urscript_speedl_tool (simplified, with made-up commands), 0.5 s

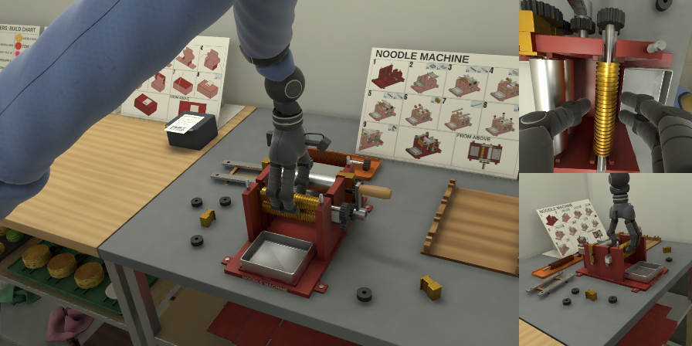R 7 637 923, 0 100 0, -48 0 -88, 42, tips 0 -33 176, 15 31 178, -15 32 178. Base. Camera 760, -6 52 85, 99 11 0

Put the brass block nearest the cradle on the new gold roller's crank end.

speedl(in_tool([0.093, 0.017, -0.164, 0.01, 0.00, -0.27]), a=5)
rq_move(177)
set_thumb([0.000, -0.005, 0.001])
set_index([0.000, 0.006, -0.002])
set_middle([0.000, 0.004, 0.000])
set_base([0.000, 0.000, 0.000])
